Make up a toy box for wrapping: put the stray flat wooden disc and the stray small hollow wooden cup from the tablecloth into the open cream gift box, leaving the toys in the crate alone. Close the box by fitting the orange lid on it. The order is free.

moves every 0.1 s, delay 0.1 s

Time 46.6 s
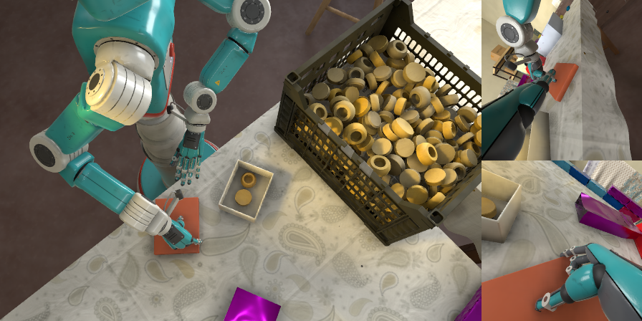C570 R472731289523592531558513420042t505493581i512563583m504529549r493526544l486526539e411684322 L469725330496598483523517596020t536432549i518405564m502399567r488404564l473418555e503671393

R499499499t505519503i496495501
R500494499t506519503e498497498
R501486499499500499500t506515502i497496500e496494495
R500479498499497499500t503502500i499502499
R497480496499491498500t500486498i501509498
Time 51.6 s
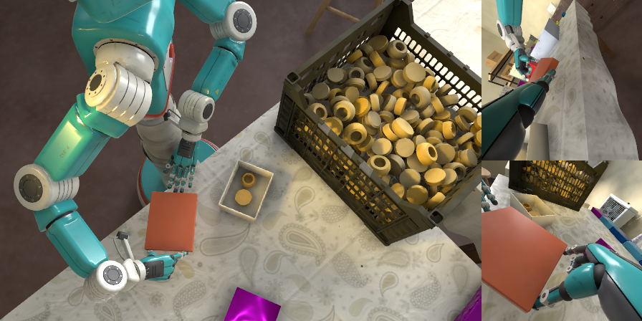C570 R461718275503591542600498496046t509493581i510570581m504529549r493526544l486526539e413674301 L466725325495598483530517594019t536432549i518405564m503401571r488404564l473418555e495683396

Ri503496501
Rt506501500i503495502 Lm498493488
Rt506501500i503494502 Lm498493489
Ri503493502 Lm498492491
Rt506503501i503493502 Lm497492490
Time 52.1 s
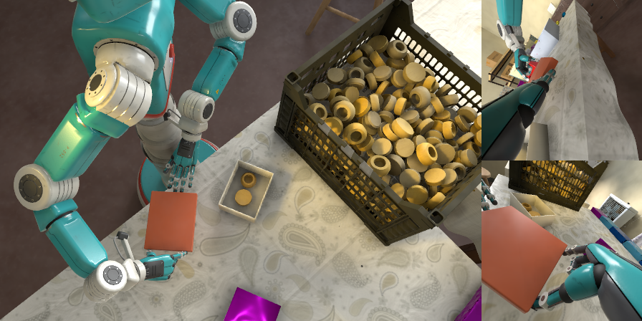C570 R461718275503591542600498496046t510492581i510568582m504529549r493526544l486526539e413674301 L466725325495598483530517594019t536432549i518405564m503401566r489404564l473418555e495683396

Ri503492502 Lm497493492
Rt506505501i503492502 Lm496493492
Rt505506502i503492502
Rt505507502 Lm496493493
Lm495493492
Rt506507502 Lm495493492
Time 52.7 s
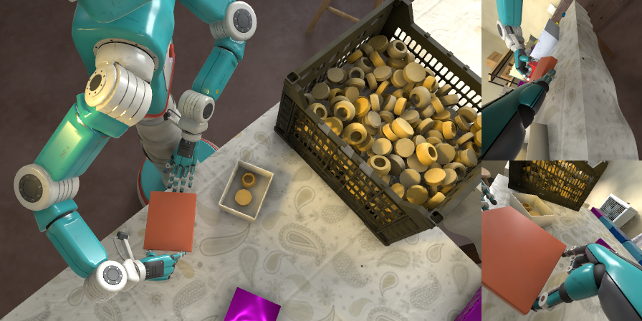C570 R461718275503591542600498496045t510492581i510565583m504529549r493526544l486526539e413674301 L466725325495598483530517594019t536432549i518405564m504400567r489404564l473418555e495683396

Lm495492490
Lm495493490
Lm494494491
Rt506503501 Lm494494491
Ri504494501 Lm494492490
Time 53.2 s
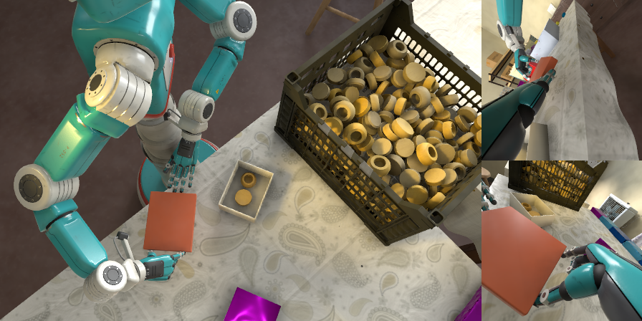C570 R461718275503591542600498496041t510495582i509564583m504529549r493526544l486526539e413674301 L466725325495598483530517594019t536432549i518405564m504400568r489404564l473418555e495683396

hold
Rt506502500
Ri505495501 Lm494493491
Rt506502500
hold
Lm494494491
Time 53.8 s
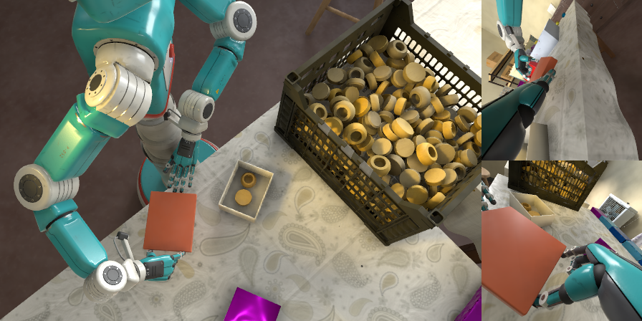C570 R461718275504591542600498496042t510494581i510564583m504529549r493526544l486526539e413674301 L466725326495598483530518594019t536432549i518405564m503399569r489404564l473418555e495683396

Lm494494492
Rt506503501
hold
Rt505504501 Lm494492489
Lm494491488
hold
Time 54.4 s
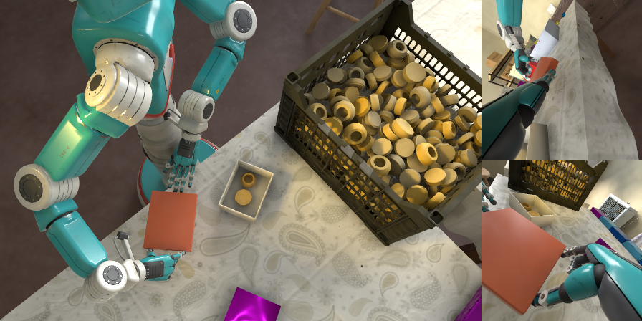C570 R461718275504591542600498496041t511495582i510564583m504529549r493526544l486526539e413674301 L466725325495598483530517594018t536432549i518405564m503401570r489404564l473418555e495683396

Lm494490486
Rt505504501 Lm494490485
hold
hold
Ri505494502 Lm494492486
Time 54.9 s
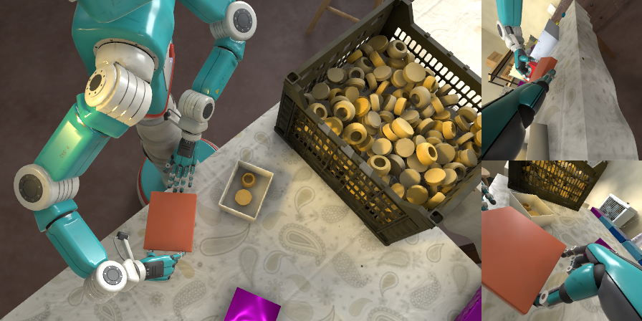C570 R461718275504591542600498496041t510495582i510564583m504529549r493526544l486526539e413674301 L466725326495598483530517594020t536432549i518405564m503398567r489404564l473418555e495683396

Lm494492486
R499500504
Rt508503501
Ri506494501 Lm493495490
Rt509503501
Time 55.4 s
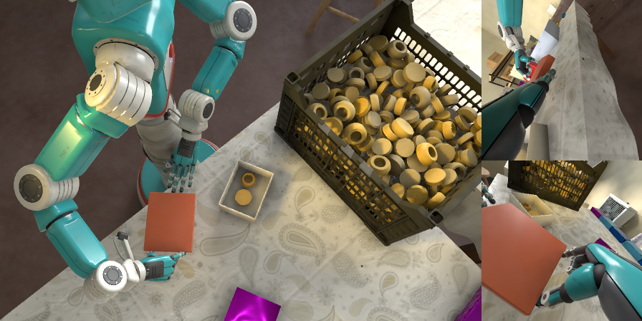C570 R461718275504591542600498495041t508496582i510564583m504529549r493526544l486526539e413674301 L466725326495598483530518594022t536432549i518405564m504395563r489404564l473418555e495683396

Rt510503501 Lm492496492
Lm492497493
Rt511502501 Lm491497494
Lm491497494
Lm491497494
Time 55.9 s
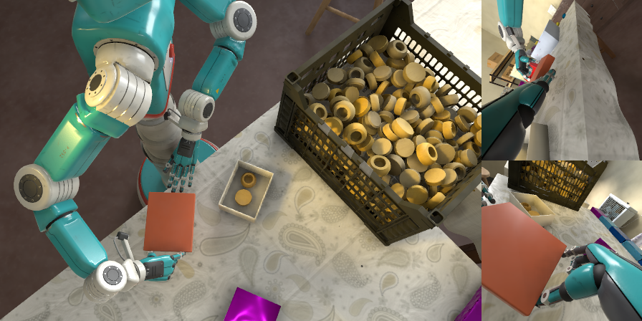C570 R461718275504591542600498496041t509496582i510564583m504529549r493526544l486526539e413674301 L466725326495598482530518594021t536432549i518405564m504396563r489404564l473418555e495683396

Rt510502500 Lm491496492
Rt510501500 Lm491496491
Rt508501500 Lm493494490
Rt506501500 Lm494493490
Rt504501500 Lm495492489
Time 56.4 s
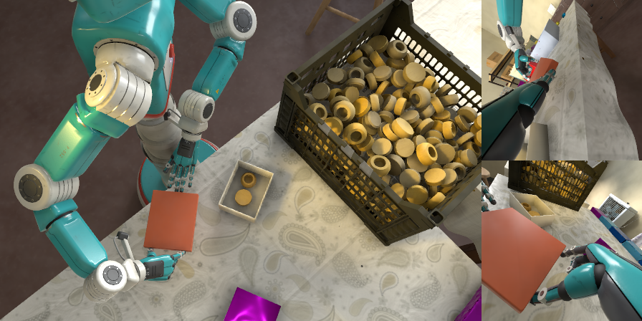C570 R461718275504591542600498496041t514495582i511564583m504529549r493526544l486526539e413674301 L466725326495598483530518594018t536432549i518405564m500403569r489405565l473418555e495683396

Rt503501500 Lm495491489
Lm495490488
Rt502501500 Lm496491489
Rt501501500 Lm496490488
Ri504495501 Lm497490488
Rt500501500 Lm497490488
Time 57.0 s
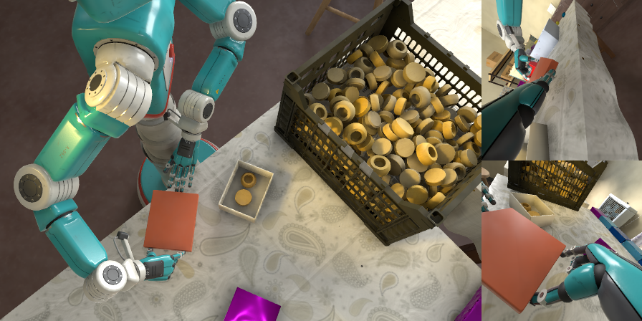C570 R461718275504591542600498495042t513494582i511564583m504529549r493526544l486526539e413674301 L466725326495598483530517594018t536432549i518405564m500403569r489405565l473418555e495683396

Rt501502501 Lm497490488
hold
hold
L499499499500499500500m494492488
Lm493493489
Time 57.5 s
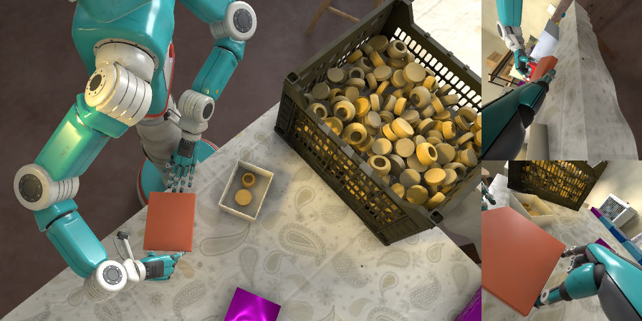C570 R461718275504591542600498495041t509495582i510564583m504529549r493526544l486526539e413674301 L466725326495598483530517594020t536432549i518405564m505399567r489404564l473418555e495683396

hold
Rt506501500
Rt506500500 Lm492493489
Lm491493490
Rt507500500
hold
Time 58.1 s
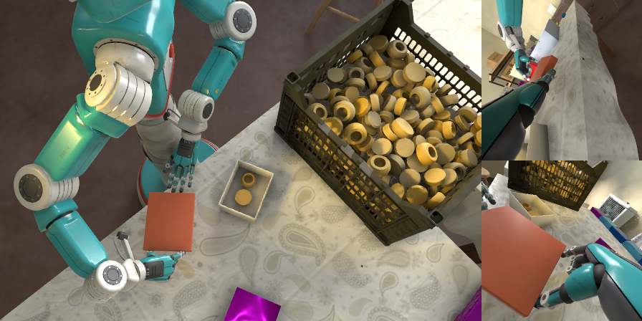C570 R461718275504591542600498495042t508494582i510564583m504529549r493526544l486526539e413674301 L466725325495598483530518594020t536432549i518405564m505398567r489404564l473418555e495684396

Lm490494490
Rt507501501
Rt508502501 Lm489495490
hold
Lm491493488
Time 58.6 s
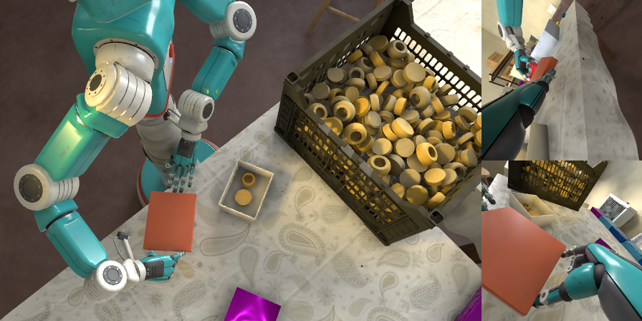C570 R461718275504591542600498495041t511495582i510564583m504529549r493526544l486526539e413674301 L466725325495598483530518594019t536432549i518405564m501401569r489404564l473418555e495684396

Lm493492489
Lm494491488
Rt504501500
hold
Lm495491487
R500500504t504501500 L501499500
R505500507500501500500t503501500 L507498503501497500500m496490487
R513500511500503500500 L515498507502495500500
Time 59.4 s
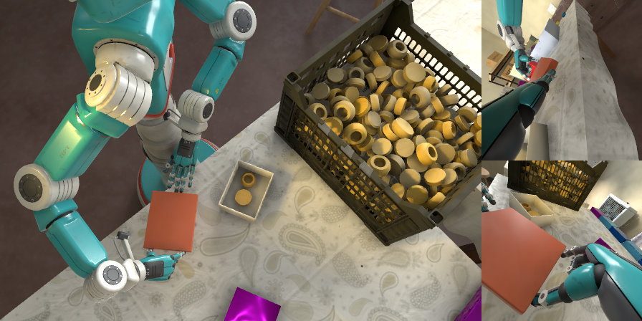C570 R462718275504591542600498495042t512494582i510564583m504529549r493526544l486526539e413674301 L467725326495598483529518594019t536432549i518405564m500401569r489404564l473418555e495683397

R522500517501506500500 L526497513503492500500m497491488
R529500521501508500500t503502501 L535497517503489499500m497491488
R533500524500509500500 L538497518504488499500
R534500524500509500500 L538497518504488499500m498492487
R534500524501509500500 L539496518504488499500
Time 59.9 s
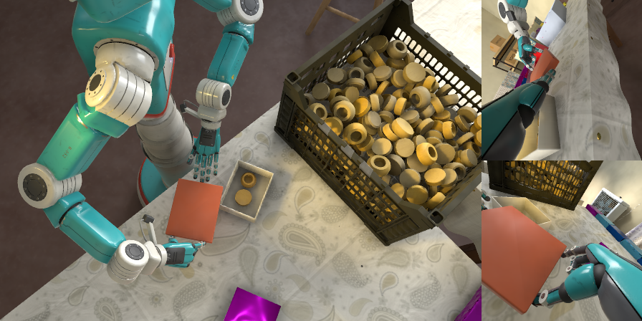C570 R476718283509591540598499481041t511495582i510564583m504529549r493526544l486526539e414677303 L483724334498599488513512598020t536432549i518405564m501399568r489404564l473418555e500679407

R535500525501509500500t503501500 L539496517504488499500m499493489
R535499525500509499500 L538496516504488500500m499494491
R533499524500509499500t502500500i506494502 L536496515504488500500m500494491
R527499520500507499500 L530497512504491500500
R519498515500505499500 L521497509503494500500i501500500m502494490
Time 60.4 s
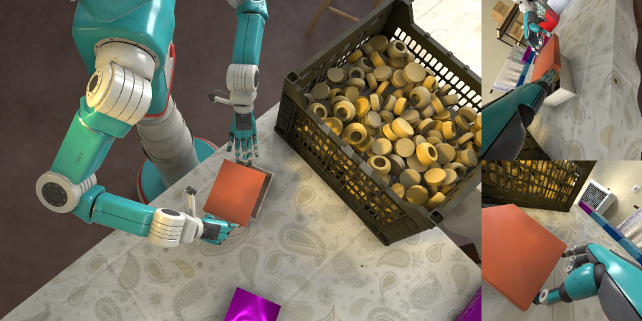C570 R492718293515591539594499465040t511496582i510565583m504529549r493526544l486526539e419682302 L501723343500600494494506600020t536432549i517407566m497397565r488404564l473418555e503674414

R510499509 L510498505i501499498m503494491
Lm504495492
Rt501499499 L499499499500500499500i502498497m506495492
R499499503t501499499i505495501 L498499499i502497496m506497495
Rt501498499 Lm507496494
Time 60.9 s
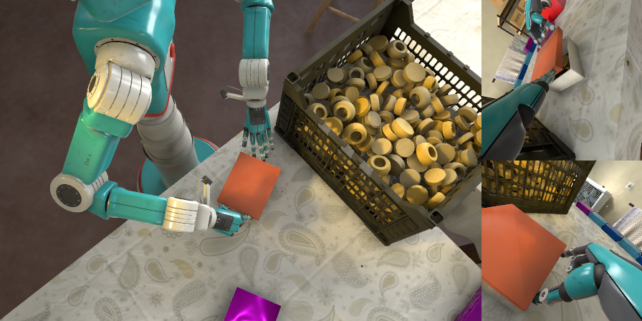C570 R498718297518591537592498461040t512496582i511564583m504529549r493526544l486526539e423686304 L507722345501600496487504599020t536432549i516408567m496395562r488404564l473418555e503672415

Li502496496m508496495
Rt500499500i505496501 Li502496496m508497497
Li502496496m508497496
Lm509498497
Rt501500500 Li501496495m509499498
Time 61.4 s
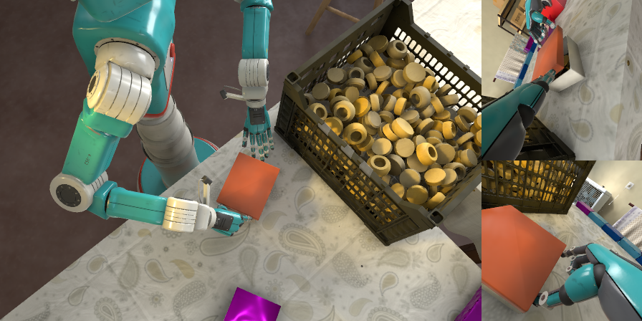C570 R497718297518591537592498461041t510495581i511564583m504529549r493526544l486526539e423686304 L507723345501600496487504599020t536432549i518407566m500396564r488404564l473418555e503672415

Li501496495m510499498
Ri504496501 Lm509498497
Rt504500500
Li500496496
R500500503501500500500t505500500
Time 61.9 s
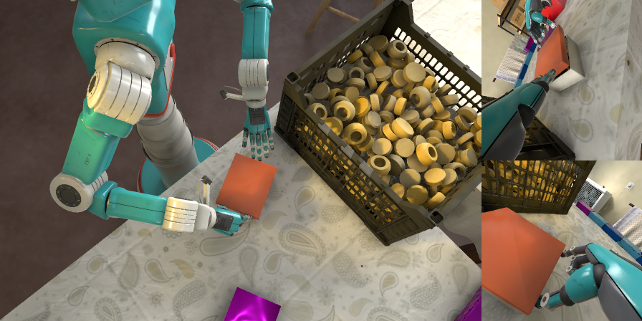C570 R497718297518591538592498461041t508495581i511564583m504529549r493526544l486526539e423686304 L507723345501600496487504599019t536432549i519406565m505399568r488404564l473418555e503672415

Rt506500500 Li500496495
Ri503497501 Li500495494m505497495
Rt507501501 Li500495493
Lm504496494
Rt508500500 Lm504497495
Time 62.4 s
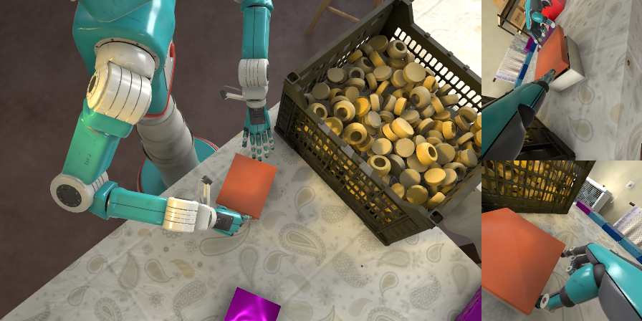C570 R498718297518591538592499461041t508495581i511564583m504529549r493526544l486526539e423686304 L507723345501600496487504599020t536432549i517406564m505399567r488404564l473418555e503672415

Ri503498500
Rt509500500 Lm504498496
hold
Rt509500500 Li503496493m504495494
Lm503497497
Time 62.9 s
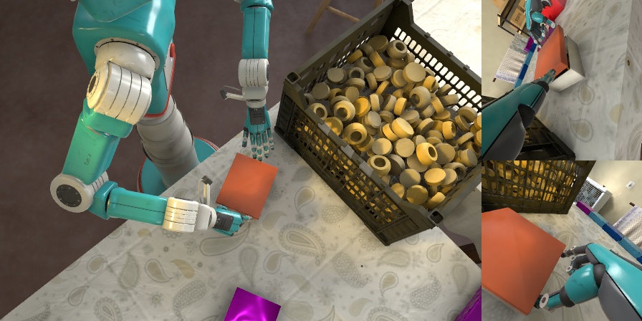C570 R498718297518591538592499461041t509494581i510564583m504529549r493526544l486526539e423686304 L507723345501600496487504599020t536432549i516405564m504399566r488404564l473418555e503672415

Rt509501500 Li504496494m503496495
Ri503497501 Li504497496m503498497
Li505496496
Rt509501500i503496501
Li505497497
Rt510501500 Li506496495
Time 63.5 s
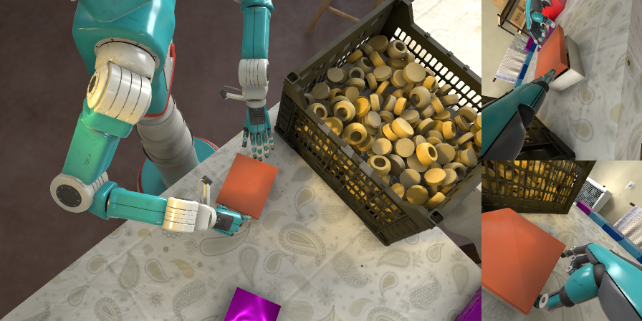C570 R497718297518591538592499461041t509495581i510563583m504529549r493526544l486526539e423686303 L507723345501600496487504599020t536432549i515405564m504399567r488404564l473418555e503672415

Ri503496501 Lm502498497
Li507497495
R498499504498500498500i503495501 L498501500498502498500i507497496m502497497
R496497507494501494500 L498505502494503495500i507498496m502497498
R495496509491502492500 L497508503491503492500i508496493
R496497508491501493500t508501500 L497509501491502493500m501496496
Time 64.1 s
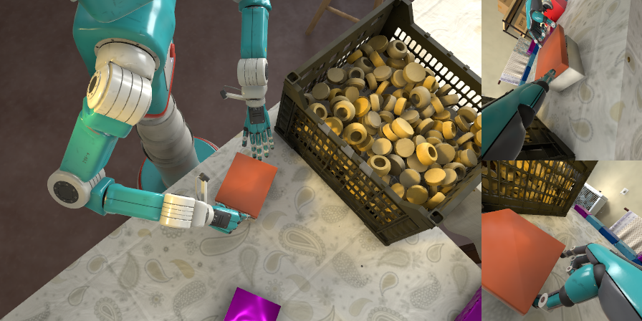C570 R497717298523592533591491460041t510494581i511562583m504529549r493526544l486526539e421686306 L508724346505599491489510599019t536432549i516407565m504400569r488404564l473418555e502673417

R498499505493500495500i502496501 L498509499493501495500m501495494
R499503503 L498508498m500496494
R500505502t507501500 L498505498m500496495
R501504500 L499502496
R502501498i502497500 L499500494i507495494m500497496
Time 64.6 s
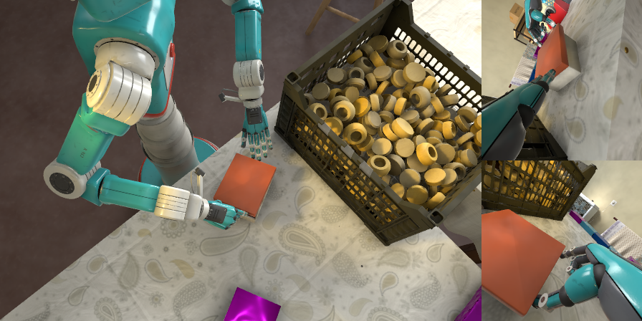C570 R496718299528593525591483461041t510494581i510562584m504529549r493526544l486526539e418686310 L508728346511598483490518598019t536432549i517406564m504399567r488404564l473418555e498679419

R502500497 L499499493
R502501498501500500500t507501500i503498500 L499498494i507496494m499497496
R501504499503500502500i503498501 L499498497503501501500i507495492
R501507501505501503500i503497501 L498498499505501503500
R501508501507501503500 L498498499506501503500i507495493
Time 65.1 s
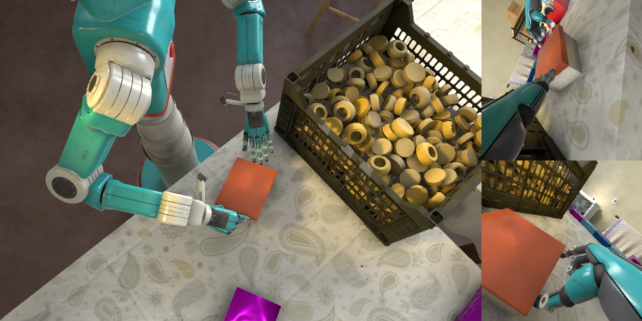C570 R497720296526593527591486461041t509495581i510563583m504529549r493526544l486526539e420686308 L508729344509598485490516598020t536432549i518406564m503397566r488404564l473418555e499678417

R500509501507500503500t507501501 L498498499507501503500e510488489
R500509502507500504500 L497499499507501503500m501499499
R500508503505500503500 L497499500505501503500i506495492
R500506503503500501500t507501500 L497500500503501502500i505495492m501500500
R500504503502500500500 L498502500
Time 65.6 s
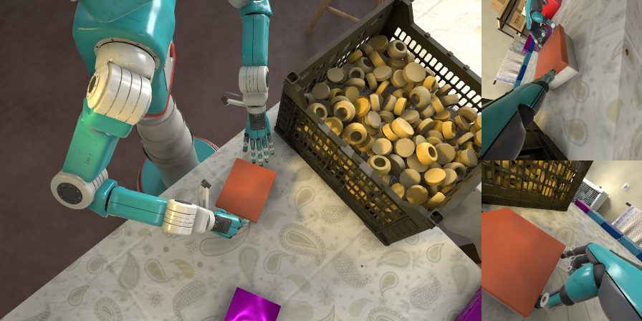C570 R497724296521591537591495459041t508494581i510562583m504529549r493526544l486526539e422687305 L508729344503600495489505599021t536432549i519405564m503396565r488404564l473418555e503674413

R500503503t507501500 Lm501501501
L497501499
Lm501502502
Li505496493
Li505496494
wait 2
Li504496493m502503503
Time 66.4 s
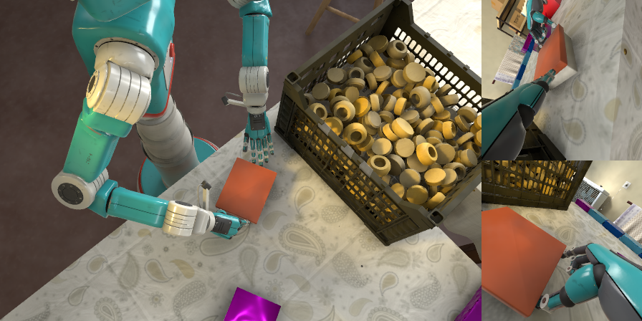C570 R497725296521590538591496459041t508495581i510562583m504529549r493526544l486526539e423687305 L508729345503600495489505599022t536432549i518404563m502396563r488404564l473418555e503674413

Lm502503504
Li504497495
Li504497495m502504505
Ri504496501 Lm503504505
Lm503505506
Li504497495
R500501504 Li504497496m503505506
Lm503506507
Lm504506507
Li504497497m504507508
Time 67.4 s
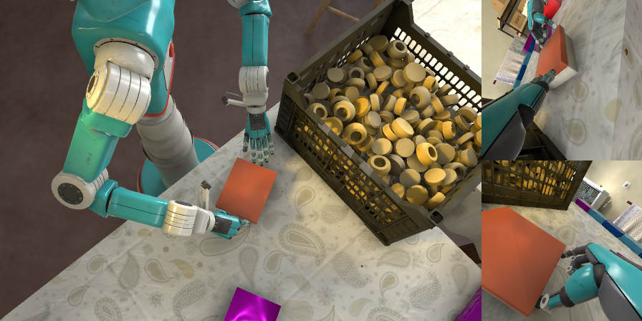C570 R497725296521590537591496459041t508495581i510563583m504529549r493526544l486526539e423687305 L508729344503600494489506599020t536432549i518405563m502397565r488404564l473418555e503674413

hold
Rt507500500 Lm501502502
Li505497495m498498497
Lm498496495
Li506497495
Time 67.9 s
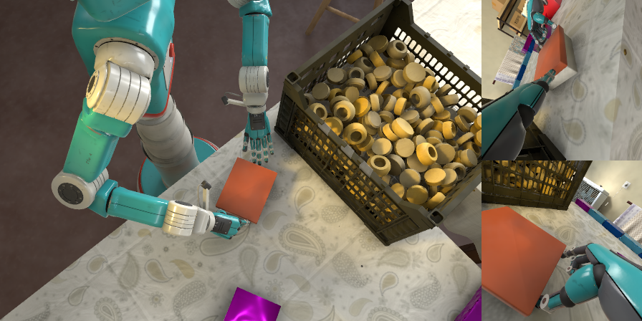C570 R497725296521590537591496459041t508495581i510563583m504529549r493526544l486526539e423687305 L508729345503600495489506599018t536432549i517405564m504402570r488404564l473418555e503674413

Lm499498498
Rt506500500 Li506498496
Li506497495
Li506498496
Ri505495501 Li507497495
Li507498496
Li507497495
Li507498495
Rt505500500 Li507497494
Li507498495
Li507497494
Li507498494
R500500503500499500500 L498500499i508497492
R499499502 L498499500i508497493
R498499501499499501500 L499499502i508496491
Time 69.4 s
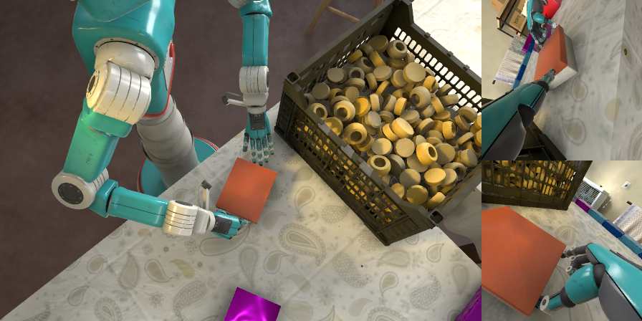C570 R497725296521590537591496459041t508495580i510563583m504529549r493526544l486526539e423687305 L508729345503600495489505599020t536432549i518405564m503399568r488404564l473418555e503674413

R497499498497500502500 L500499504i506496491
R496499495496500502500i503496501 L501499507i505496490
R496499494495500502500 L502500509i503497492
R496499494495500502500t499499501i497507499 L502500509i497499499
R497498494t498498501i496510498 L501497508i495502504
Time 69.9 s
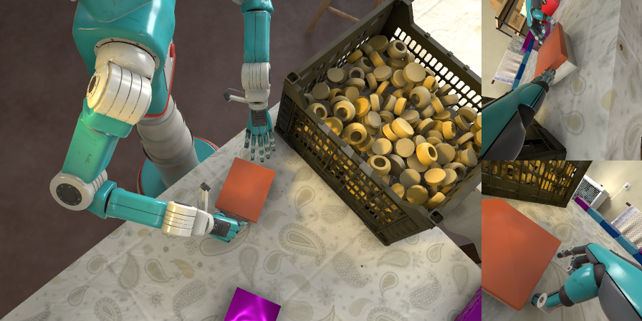C570 R496725293518594531591496459040t512494581i514560584m504529549r493526544l486526539e422686304 L509729348503600496490504599022t536432549i525401557m503399568r488404564l473418555e503672415

R496492494i496509498 L499489508i494502505
R495486492499500500500t499499500 L498480511i496502503
R494481489 L497472513
R494479488 L496469514i498501502
R494480490 L496473513
